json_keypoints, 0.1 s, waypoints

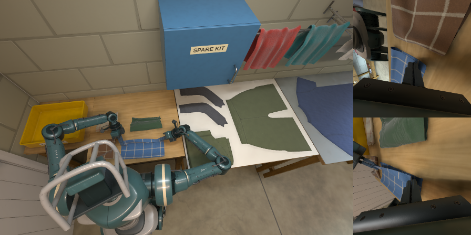R 374 -204 28, 3 72 -70, 29 -67 -68, 2. L 365 71 31, -56 -14 -81, 82 -3 -56, 2. Base. Camera -44 -245 1080, 48 -6 -87, -9 -100 2
{"right": {"points": [370.2, -289.5, 111.8, 370.8, -196.3, 35.4, 377.2, -211.0, 20.6]}, "left": {"points": [432.9, 88.5, 128.4, 374.5, 71.1, 24.4, 356.4, 71.7, 36.8]}, "base": [0.0, 0.0, 0.000]}

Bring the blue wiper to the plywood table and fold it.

{"right": {"points": [379.0, -289.4, 111.7, 379.7, -196.3, 35.3, 386.0, -210.8, 20.7]}, "left": {"points": [439.2, 88.6, 128.8, 380.7, 71.1, 25.0, 364.2, 71.6, 36.2]}, "base": [0.1, 0.2, -0.001]}
